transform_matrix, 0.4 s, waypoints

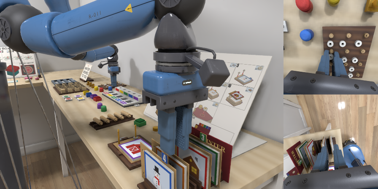R 627 -352 146, 0 0 -100, -75 -66 0, 19. L 202 635 23, 0 0 -100, -55 83 0, 13. Base. Camera 632 -674 317, -18 95 -26, 98 18 -2
right matrix: 0.658 -0.753 0.001 0.627 -0.753 -0.658 -0.002 -0.352 0.002 0.001 -1.000 0.146; gripper: 0.019
left matrix: -0.832 -0.554 -0.002 0.202 -0.554 0.832 -0.005 0.635 0.004 -0.003 -1.000 0.023; gripper: 0.013
base: 0.000 0.000 0.000

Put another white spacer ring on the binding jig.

left matrix: -0.892 -0.451 -0.006 0.214 -0.451 0.893 -0.005 0.603 0.007 -0.001 -1.000 0.067; gripper: 0.011
